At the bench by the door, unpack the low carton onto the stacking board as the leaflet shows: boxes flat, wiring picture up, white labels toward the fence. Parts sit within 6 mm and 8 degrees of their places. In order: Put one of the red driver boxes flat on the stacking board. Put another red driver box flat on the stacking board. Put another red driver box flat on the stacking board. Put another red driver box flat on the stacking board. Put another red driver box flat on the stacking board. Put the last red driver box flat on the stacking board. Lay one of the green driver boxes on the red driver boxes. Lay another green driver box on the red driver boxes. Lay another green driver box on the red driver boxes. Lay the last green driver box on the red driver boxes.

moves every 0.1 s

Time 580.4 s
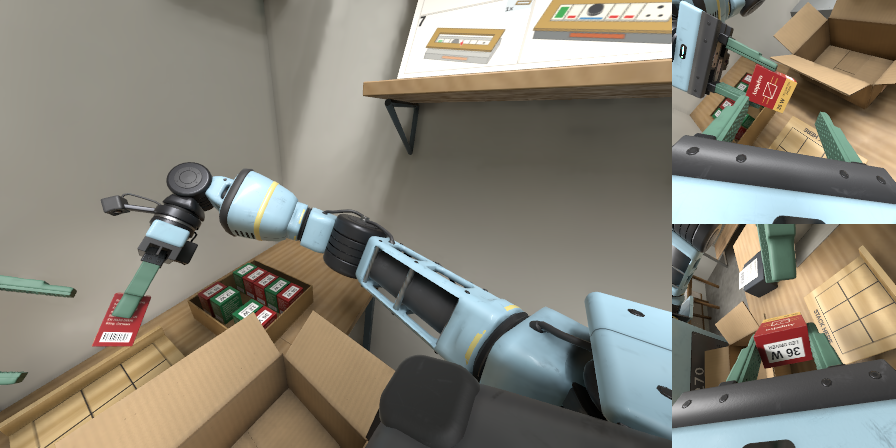C526 R418565308478560423435550557054e503555337 L405561299584547528497556418084e391554215

R496492486493489506500 L504487497507510497500
R497494490495493504500 L503491498505507497500
Re496497498
hold
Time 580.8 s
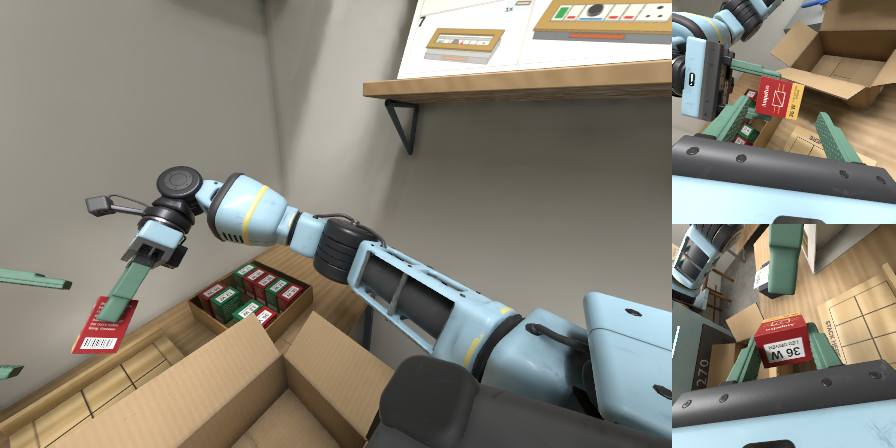C526 R417564304482554418427550548054e498556335 L406558298587542524492562422084e394553219

R501500500500500500500
R501500500
L501500501
L509501505
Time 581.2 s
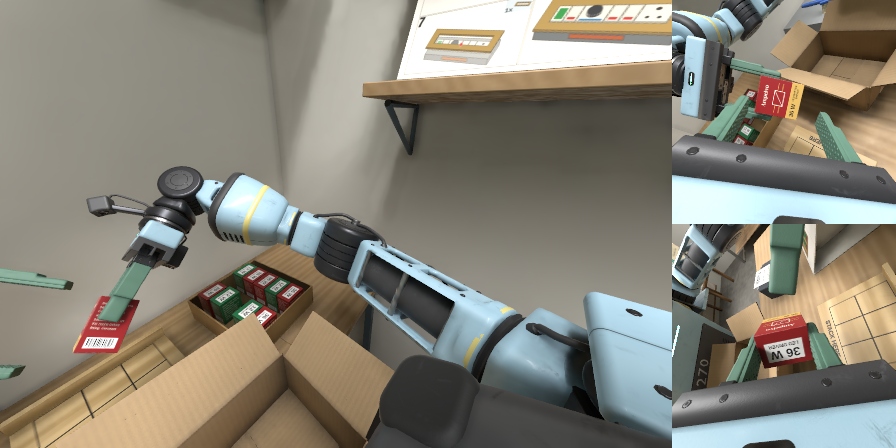C526 R417564304483554417427550548054e499556335 L406558298587542524492562422084e394553219

L518503508499501501500
R500500500 L521506508
L520507507
L513506504
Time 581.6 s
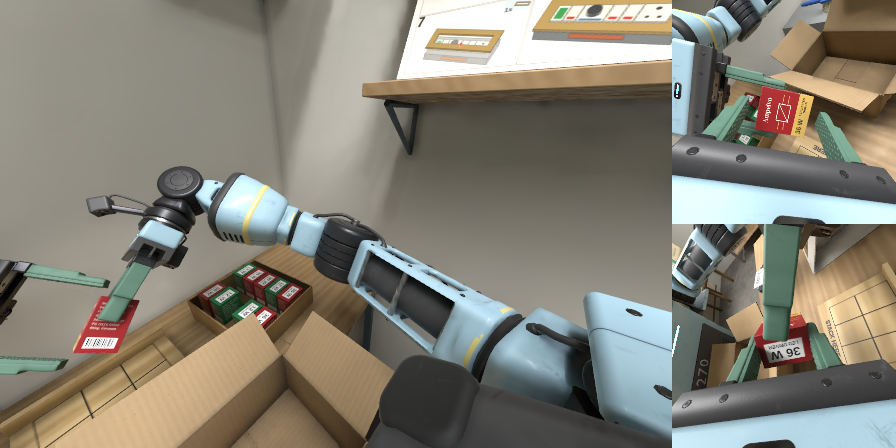C526 R417564304483554417427550548054e498555335 L415560302587543523490561421084e394555220

L507503502
L503502501
hold
L500500500
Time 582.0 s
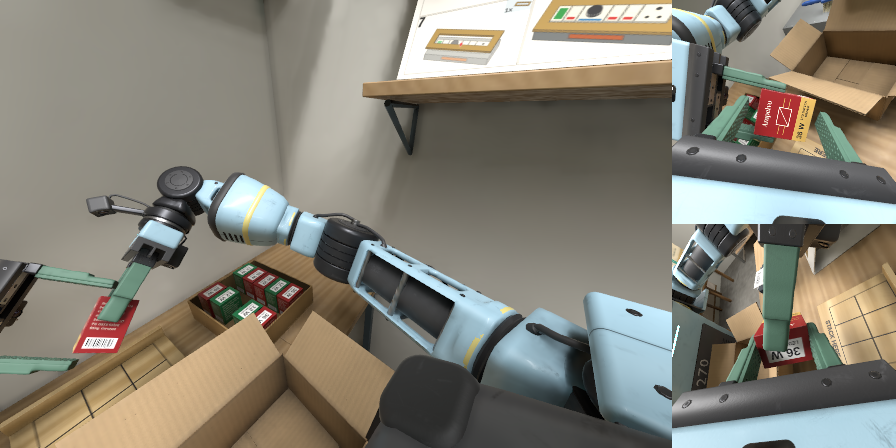C526 R417564304483554417427550548054e498555335 L416561302587543523491561421084e394556219

L500499500500500500470
hold
hold
hold
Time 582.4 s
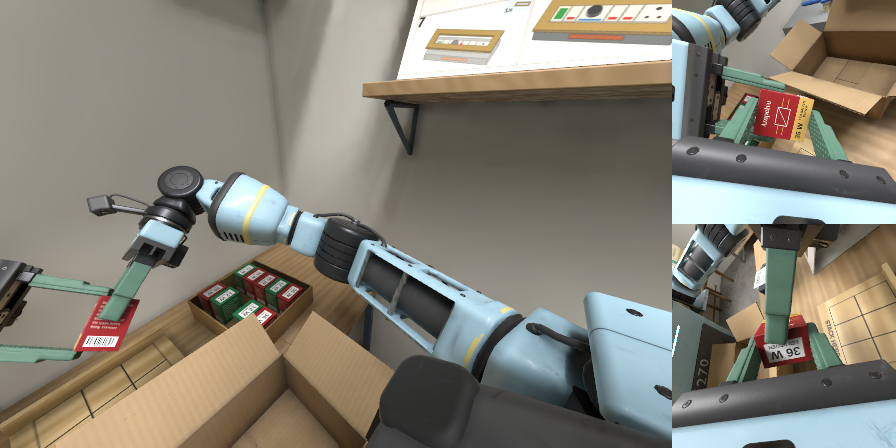C526 R417563305482554418427550548054e498555335 L416561302587543523491561421063e394556219

L500500500
hold
R500501499500499500517
hold
R500500500500500500500
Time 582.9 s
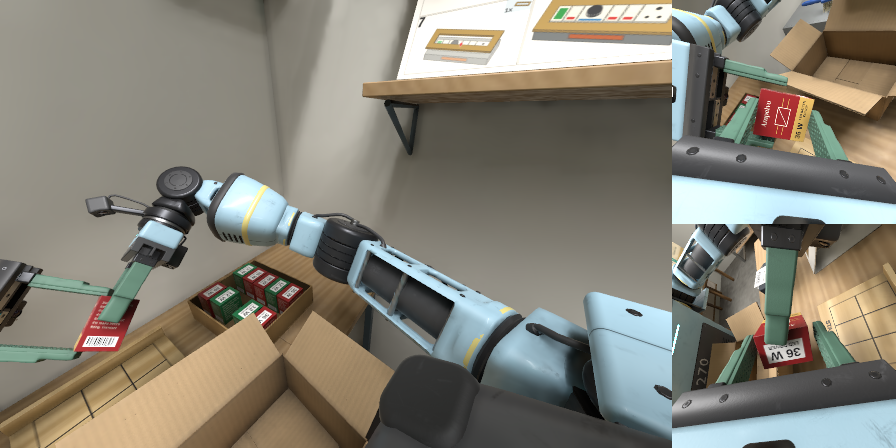C526 R417564304483554417427549547071e498555335 L416561302587543523491561421062e394556219

hold
R500498502 L499498499
R501492511 L491492495
R502487521501501499500 L482487491499499500500
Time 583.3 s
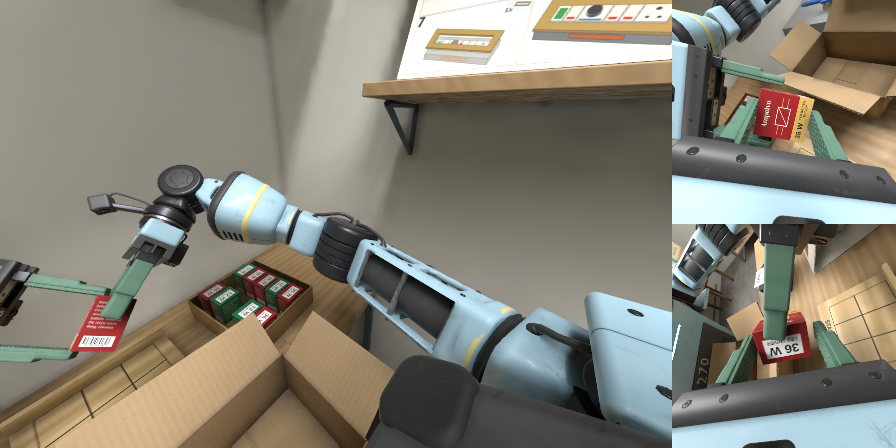C526 R417562306483554417427549547071e498554334 L414560301587543523491561421062e394555219

R504492526503506497500 L480493492496494502500
R506503527506510494500 L483502496493490503500
R507510528508513493500 L486510500491487504500
R506513527508514492500 L488514502490486504500
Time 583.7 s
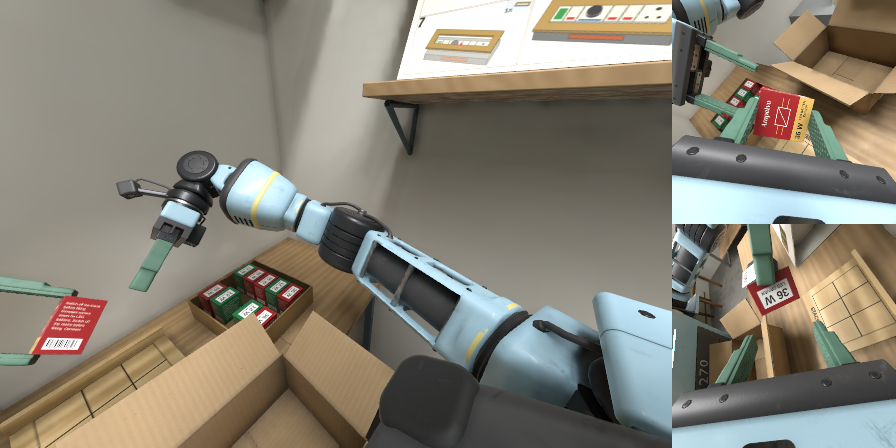C526 R419562318477561424438550560071e502551337 L407559299582549530499553415062e391553215

R507515527508515492500 L488516502489485504500
R507515526508515492500e518495510 L487516502489485504500e492495487
R507515526509514492500 L488515502490486505500e494496488
R508515527509514492500 L488515502490486505500e495496491
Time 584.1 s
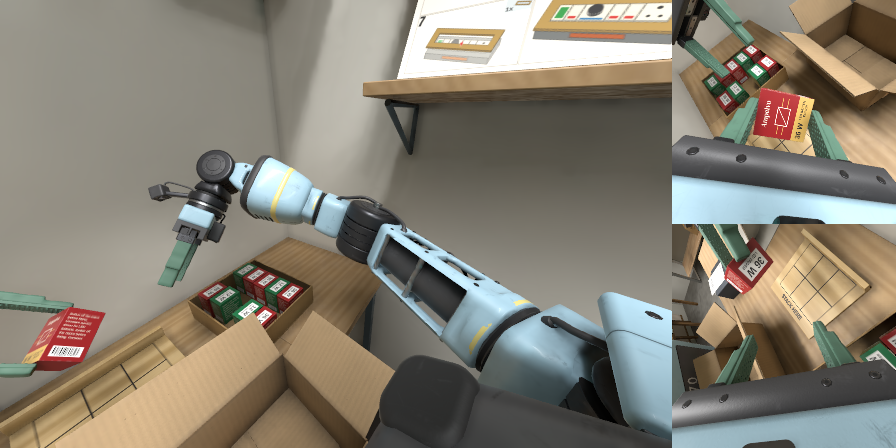C526 R422569329470573438459548577071e509549341 L402566300571559538515539409062e388553209

R508515527508515492500 L487516501490485504500
R508515527508515492500 L487516501489485504500
R508514526508514492500 L487515501489486505500
R508514526509514492500 L488515501490486505500
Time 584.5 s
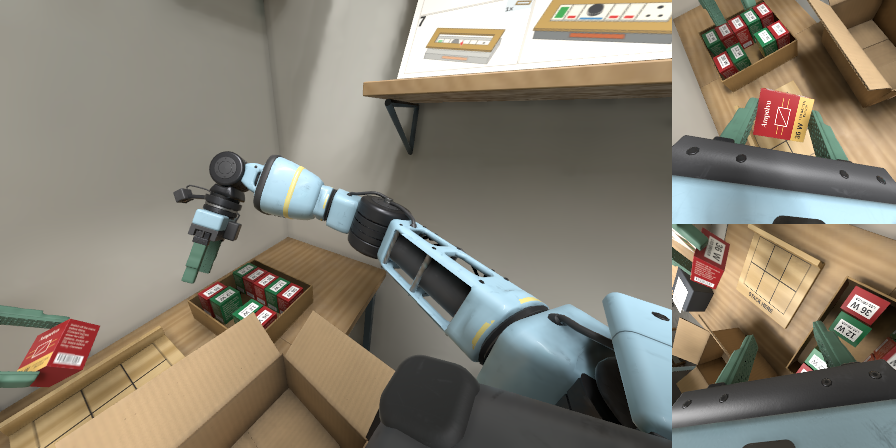C526 R426575340468583454483542589071e514548343 L396573301558570541533526409062e386551206

R508515528509515491500 L488515501490485504500
R508514527508515491500 L487515500489485504500
R509514526508514492500 L487515500489486505500
R509514527509514492500e503494501 L487516500490486505500
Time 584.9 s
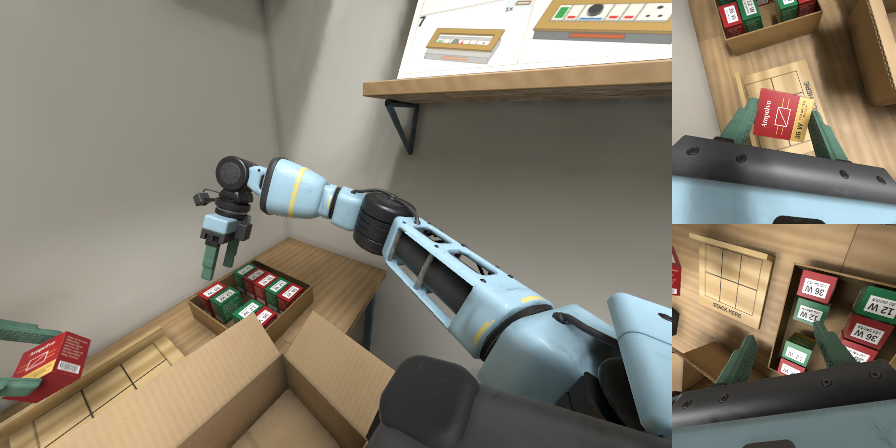C526 R430581352472592472508531595071e516547344 L391580301545580541551514415062e386549205

R510514527509514492500e501493501 L488515500490485505500
R510513527508515492500 L487515500489485504500
R510513527508515492500 L488514500489486504500
R509514526509514492500 L488515500489486505500
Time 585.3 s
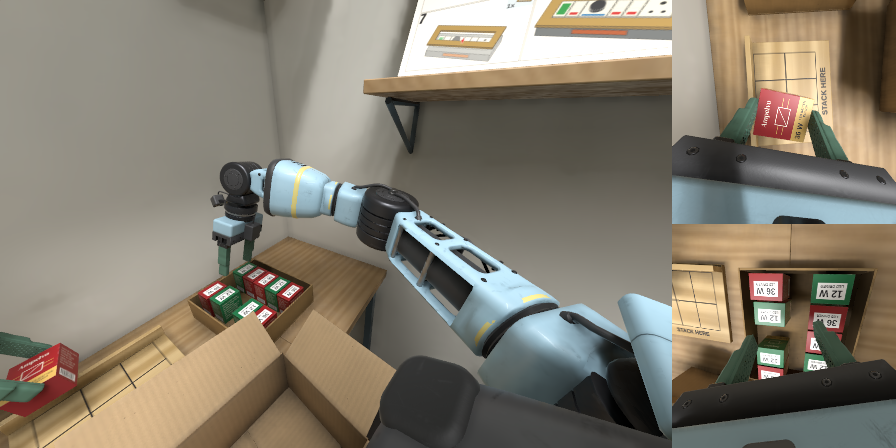C526 R433586362478597487529519594071e517544344 L386585301533587536566506426062e387546207

R509514525509514492500 L487515499490486505500
R509512524508514492500 L488514499490486504500
R508509519506511494500 L491511499492489503500
R505506513504507496500 L494507499495493502500
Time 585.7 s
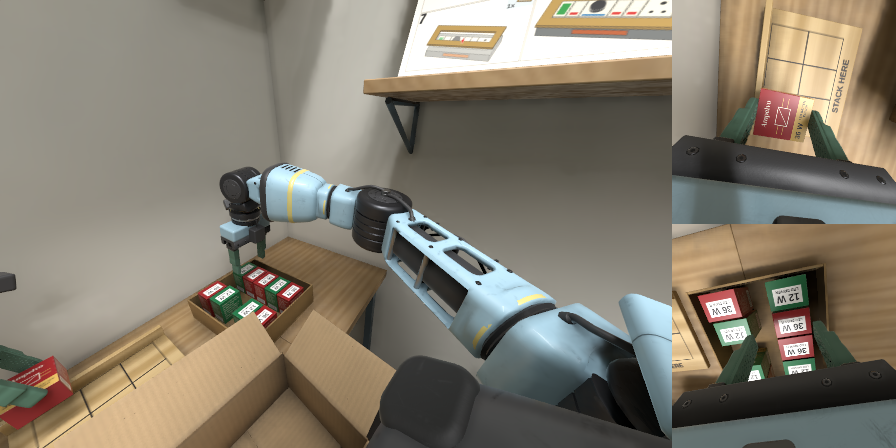C526 R438592373489599503550503586071e514544343 L381592301520594527581500441062e390545211

L497503499498497501500
R500501501 L499501499499499501500
R500500500 L500500500
hold
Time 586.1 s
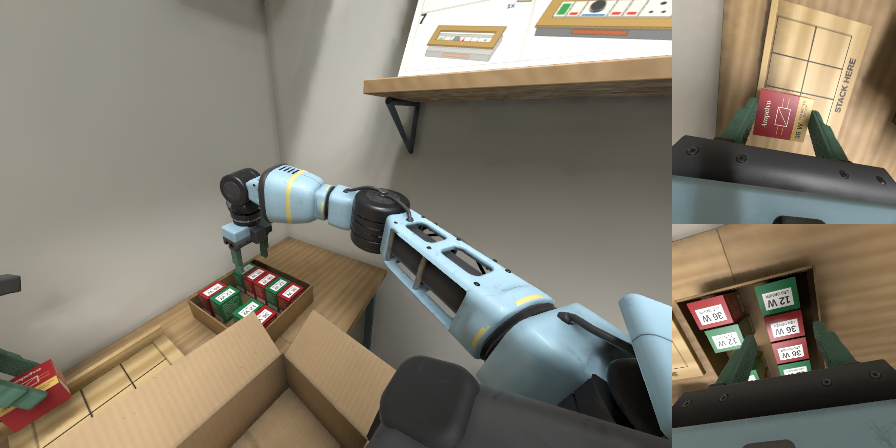C526 R438593375491599505553500585071e513544342 L380593300517595525583500444062e390545212

R500502500 L500502500
R499514500501500500500 L501512501
R498526499e499509501 L502522501
R498531500 L502526501
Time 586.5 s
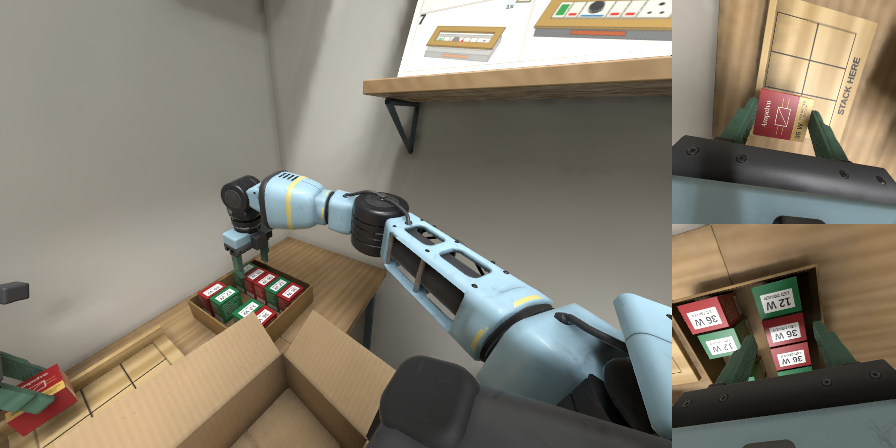C526 R438599375492599506553500585071e513547343 L380598301517595525583500444062e390547212

R498527500 L500523501
R500522499 L500518500
R500513499 L500509500
R501506500 L500503500501499500500
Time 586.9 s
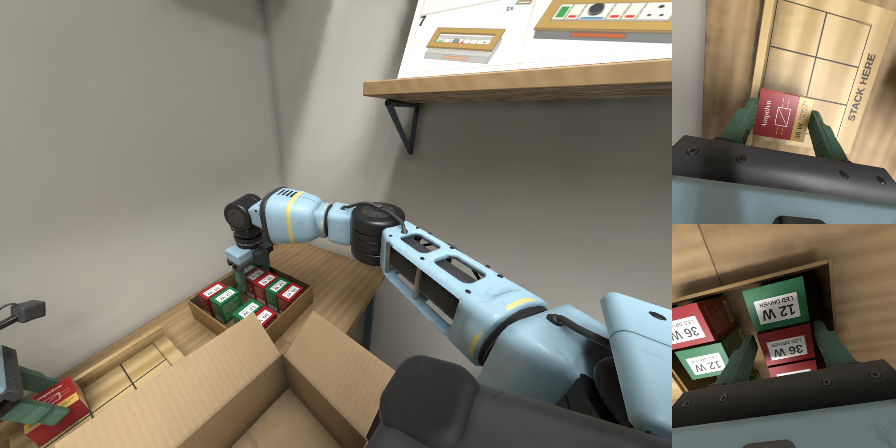C526 R438609375491599506553500585071e513552343 L380606301517595525583500444062e390551212

hold
L500500500500500500500
R500500500500500500475 L500500500500500500510
L500500500500500500507
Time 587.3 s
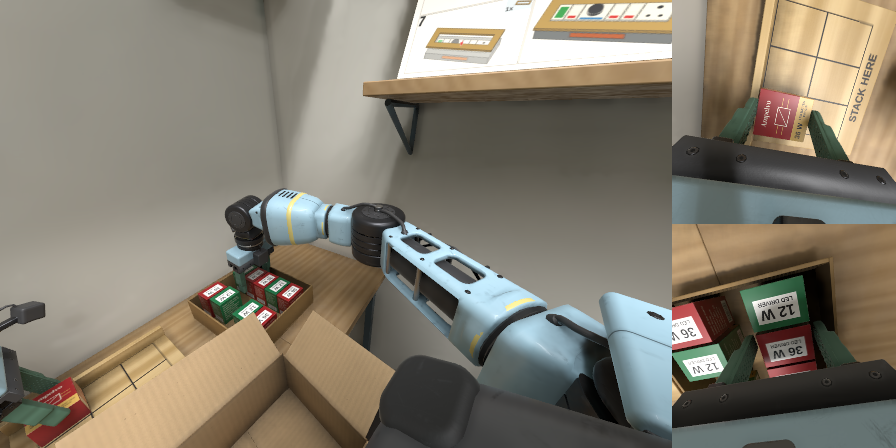C526 R438609375491599506553500585071e513552343 L380606301517595526583500444070e390552212

hold
hold
hold
hold
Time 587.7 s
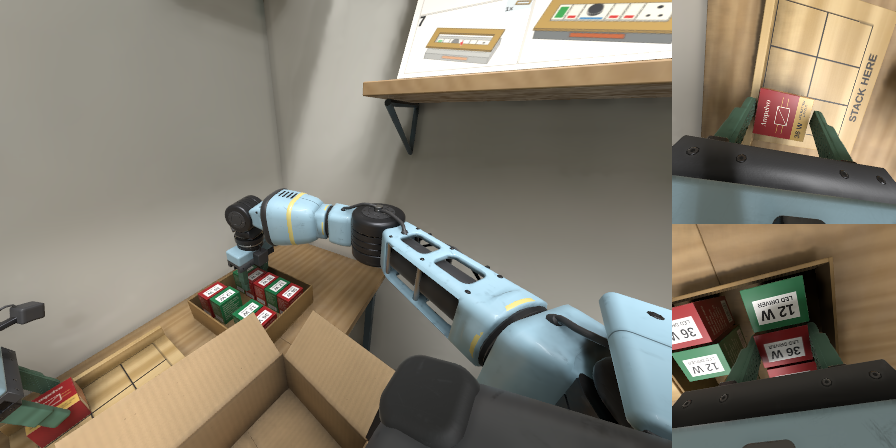C526 R438609375491599506553500585054e513552343 L380606301517595526583500444069e389552212

R500498500 L500498500
R500491500 L500489500
R500480500 L501478500500501499515
R500464500 L503473500503505499500
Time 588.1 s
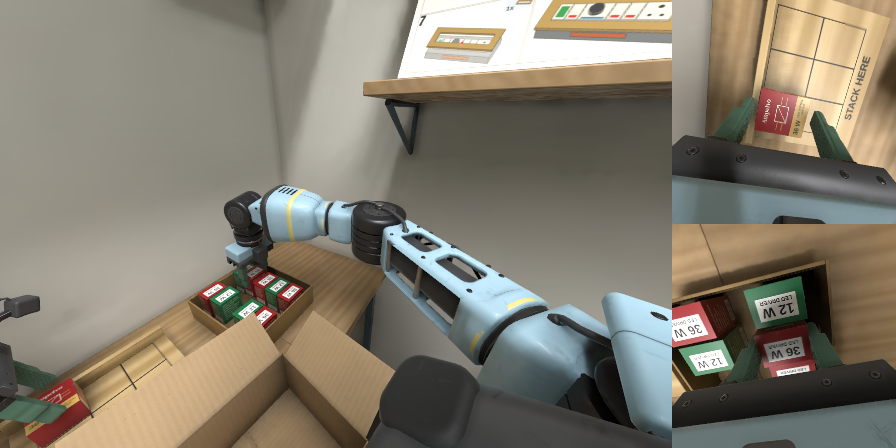C526 R438605375491599506553500585054e514550343 L380601301518595526583500444077e390549212

R499454499 L506476500506508498500
R497458492498496502490e500478498 L508480500508511496500
R494469484495492504500 L510483501510513496500
R493480478493489506500 L510486501510514496500
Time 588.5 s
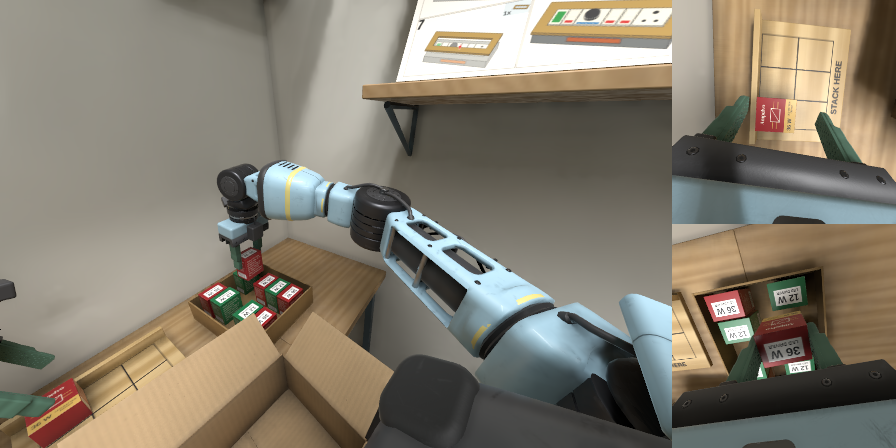C526 R436589372488599502548504588054e513543343 L383593302526590534573504432084e388549209

R491489473492486507500 L510488500510514496500
R490490471492485508500 L510485501510513496500
R490491470491485508500 L510484500510513496500
R490491470491485508500 L511485500510514496500
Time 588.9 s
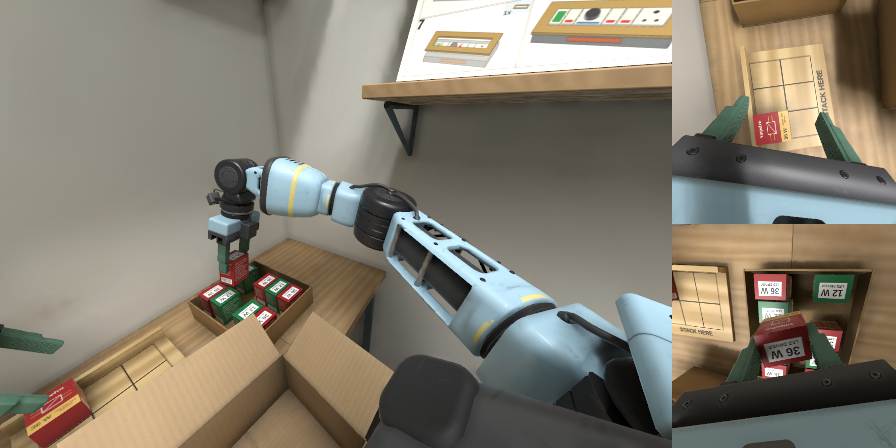C526 R432584360478597487527519594054e516544344 L388586302539583540558511420084e386551206

R490491470491485508500 L510485499510514495500
R490490470491485508500 L510485499510514495500
R491490470491485508500e498502500 L510485500510513496500
R491490470491485508500 L510486500510513496500e500503502
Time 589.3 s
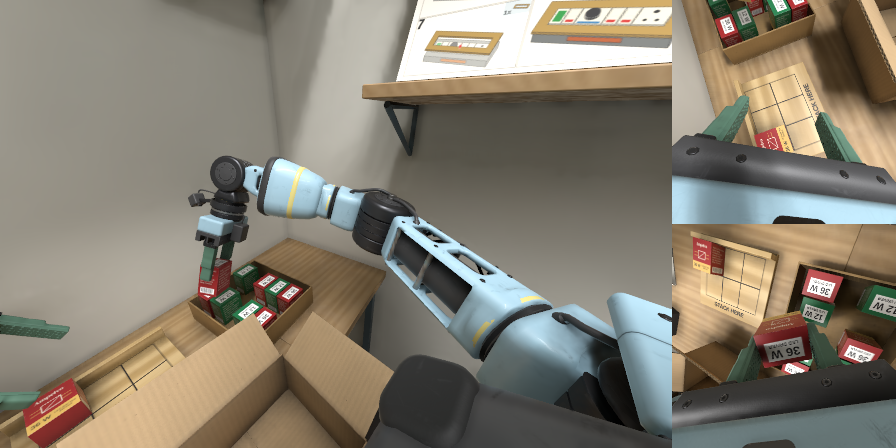C526 R428579347471591469502533594054e516546344 L392579301552574542542521412084e386553205

R491489470491485508500 L510485499510514496500
R491489469491485509500 L510483499510514496500
R491490470492485508500 L510486499510513496500
R492490470492485508500 L511486499510513496500
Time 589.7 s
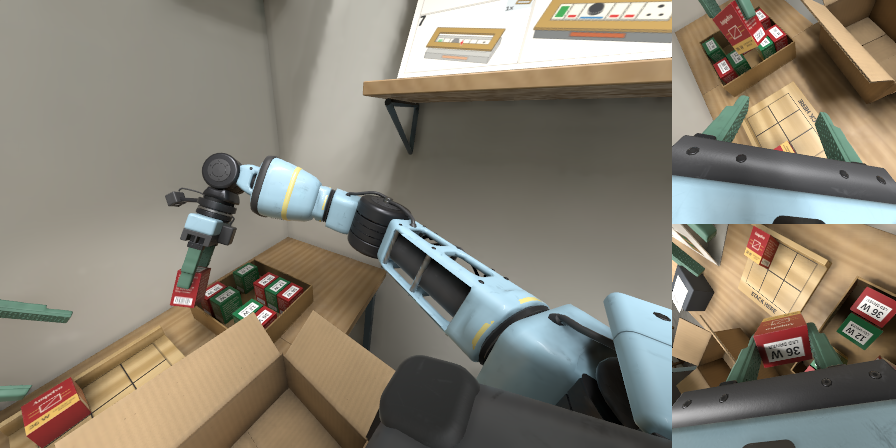C526 R424574334469582451477543587054e513548342 L397572301565564541525533409084e387553207

R492489470491485508500 L510485498509514496500
R492489470491485508500 L510484498510514496500
R492490470491485508500 L510484498510514496500
R493490470491486508500 L510485497510513496500
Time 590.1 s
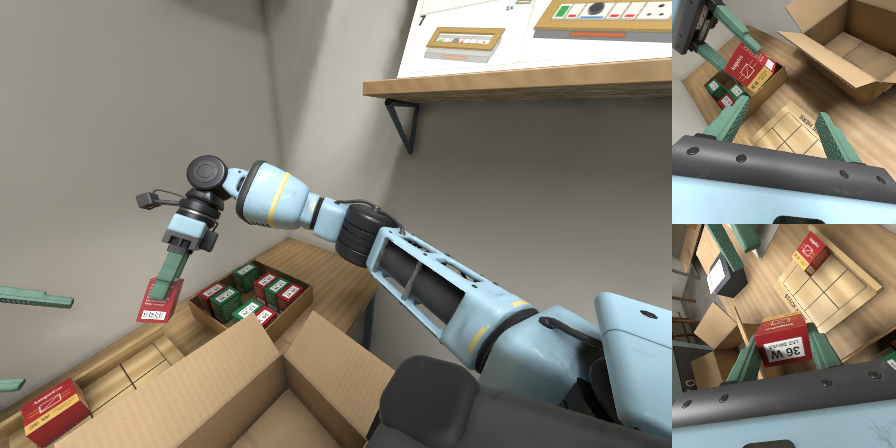C526 R421569321473571435452549573054e507552340 L401566300576554535508546412084e389553211

R493489471491486508500e486504492 L510485498510513496500
R494489471492485508500 L509486498509513496500
R494490472492486508500 L509486498509513496500
R495492479493489506500 L507489498507510497500
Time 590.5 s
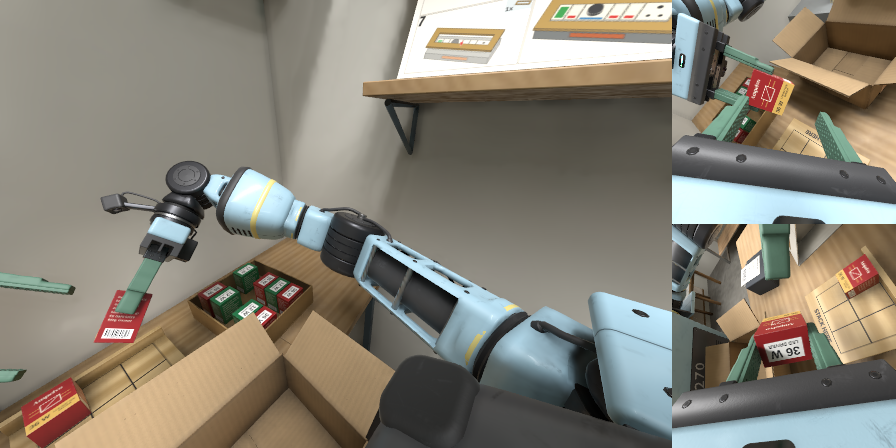C526 R418565308480559422433550554054e500554336 L405559299585545527495558419084e392553217

R497494486496492504500 L504493499504506498500
R499497493498496502500 L502497499502503499500
L501499500
R500500500
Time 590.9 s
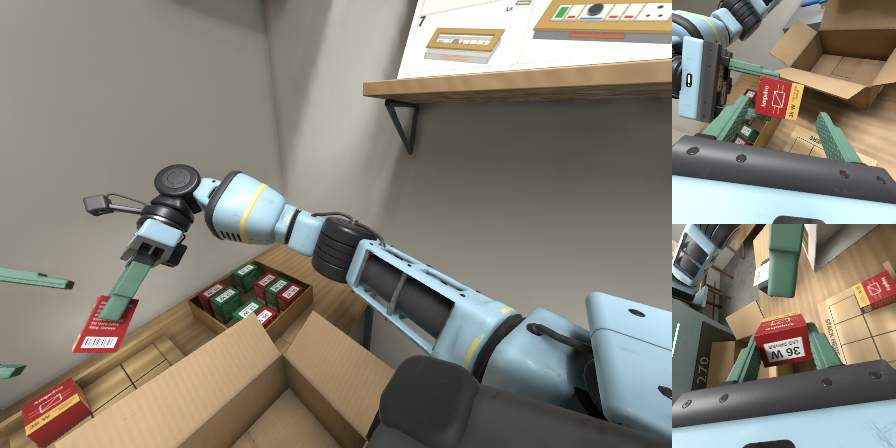C526 R417563305484555418427549547054e498555334 L406558298587543524491562422084e394552219

hold
L502500500
L510502504
L518504508499500500500
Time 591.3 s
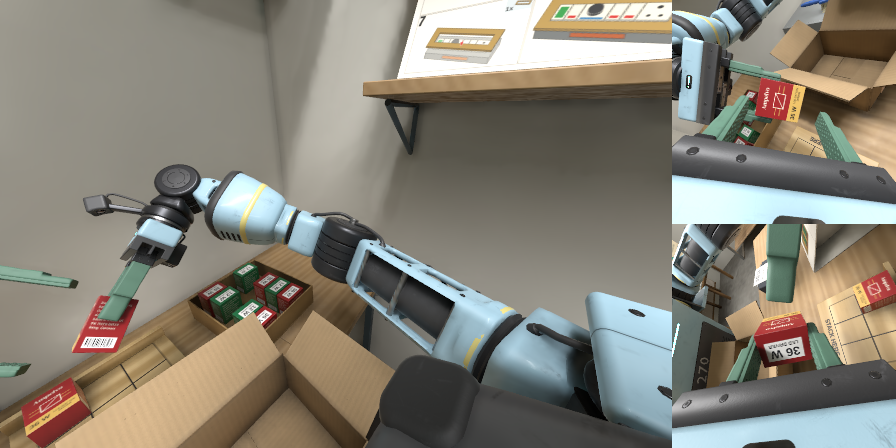C526 R417563305484555418427550547054e498555334 L408558299587543524491562422084e394553219

L521506508
L519507507
L513506504
L508504502
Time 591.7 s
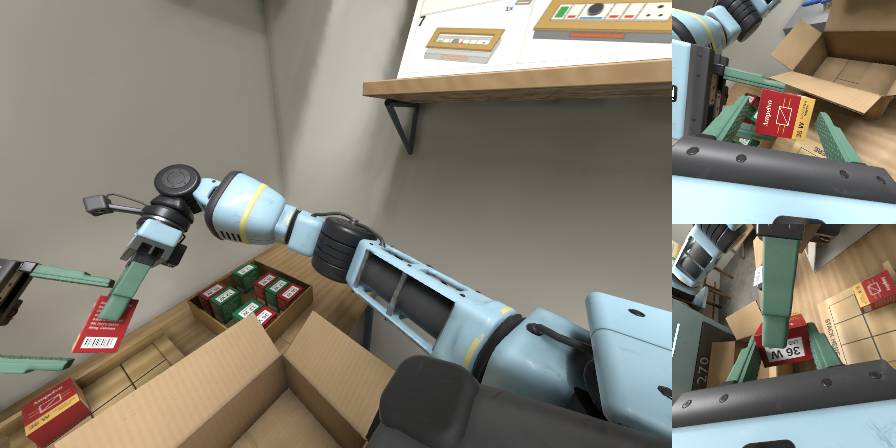C526 R417563304484555418427550547054e498555334 L416560302587543523491561421084e394556219

hold
hold
hold
L500500500500499500470
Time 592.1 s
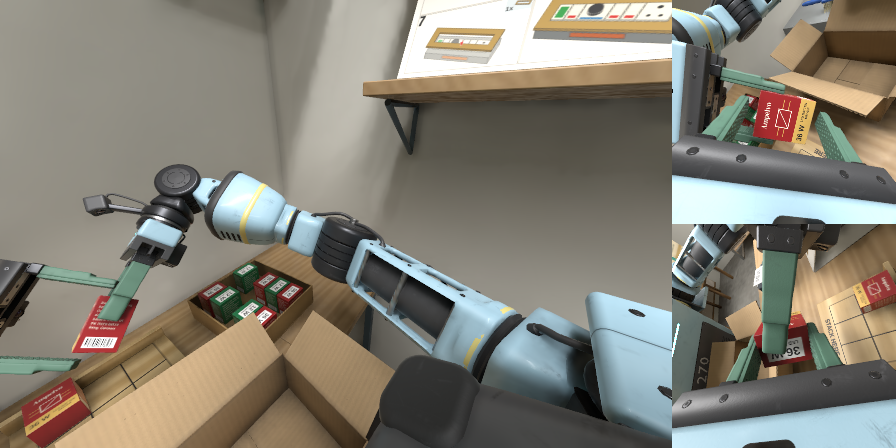C526 R417563304484555418427550547054e498555334 L417561302587543523491561421084e394556219

hold
L500500500500500500500
hold
hold
hold
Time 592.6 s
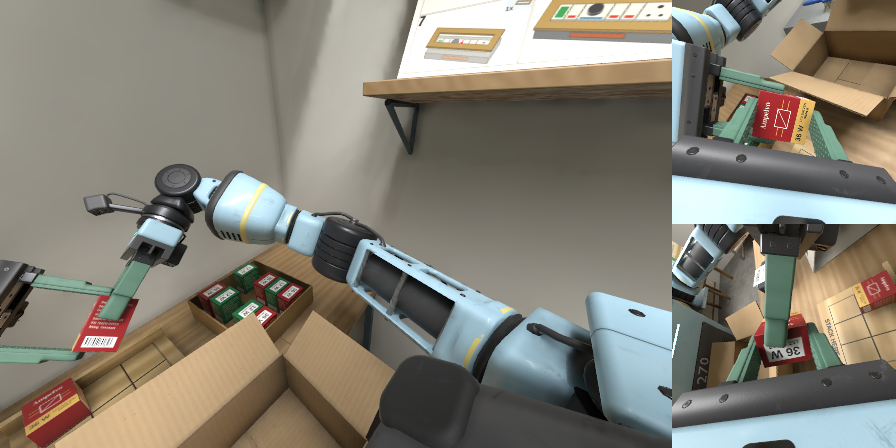C526 R417563305484555418427549547054e498555334 L417561302587543524491561421063e394556218

R500500499500500500518
hold
hold
hold
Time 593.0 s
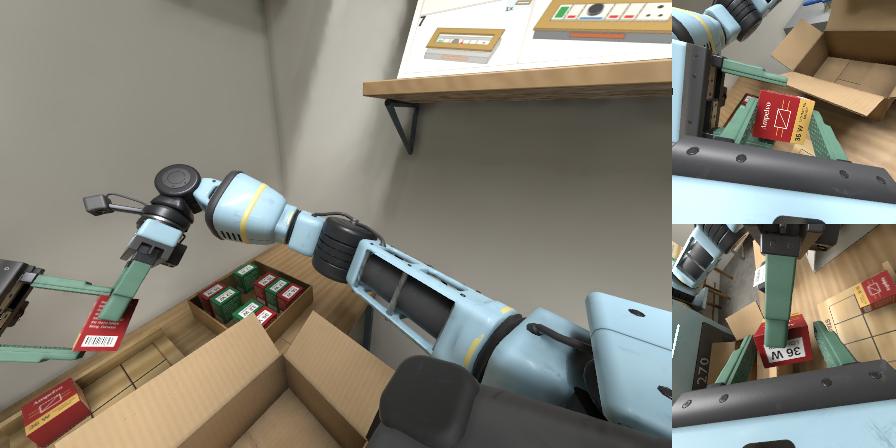C526 R417563304484555418427550548072e498555334 L417561302587543524491561421062e394556219

R500496506 L495496497
R502489516 L486488492
R504488524502503498500 L481488492498497501500
R507498526505508495500 L484498497494492502500
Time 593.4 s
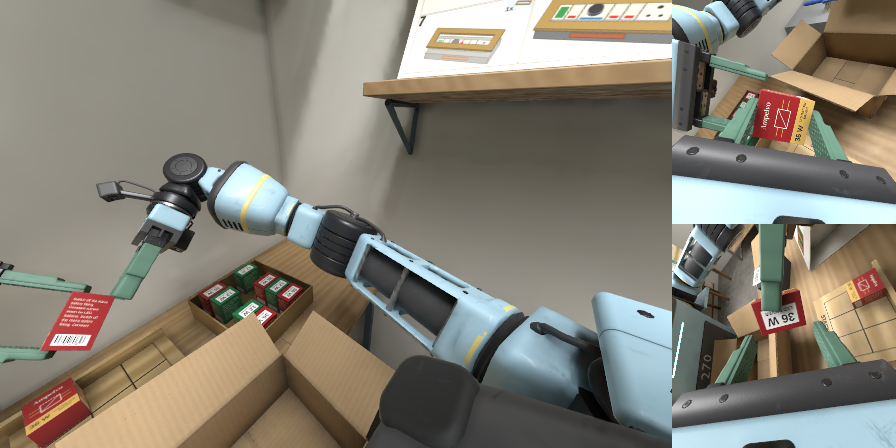C526 R418560312482557420430550551072e497552334 L411557300586544525493559420062e393554218

R509507526507512494500 L487507503491488503500
R510512525508514493500e523498514 L490512506490486504500
R510514525508514492500e523497512 L491515507490486504500
R510515524508514492500e522497511 L491516507489486504500
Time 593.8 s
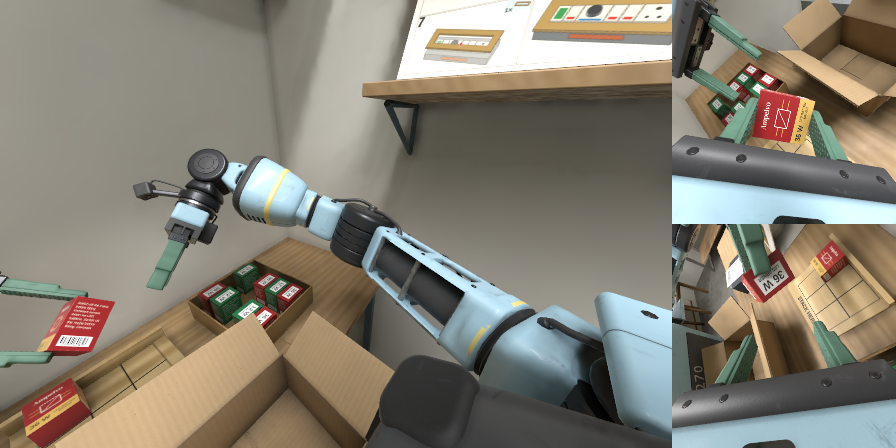C526 R422565323474568431448550569072e506551339 L406563302577553534508546412062e390553214

R510516524508515492500e520496511 L490516507489485504500
R511515525509515492500 L491515507490485505500
R512514524509515492500 L491515506490485505500e496494494
R512514524508515492500 L491514506489485504500e498491496
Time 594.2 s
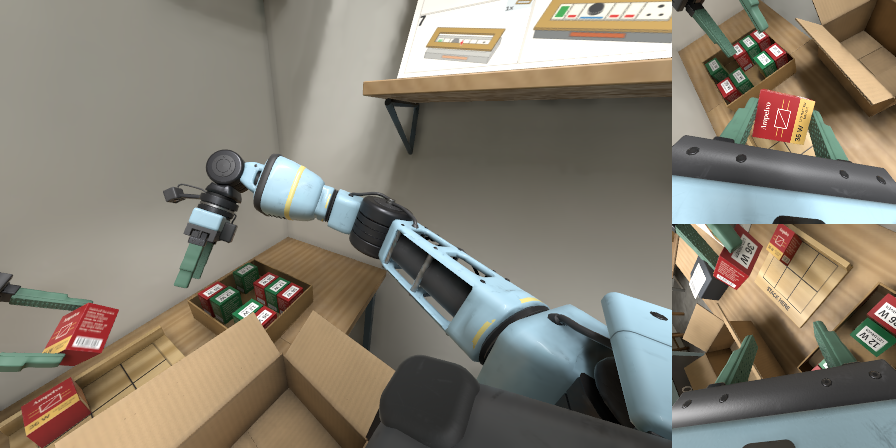C526 R427572333469579447471545584072e515549343 L402570305565564541525533409062e389552211

R512514525508514492500 L490515506489485504500
R511515525509514492500 L490516506489486505500
R511514525509514492500 L490515506490486505500
R512514524508515492500 L491515506490486504500
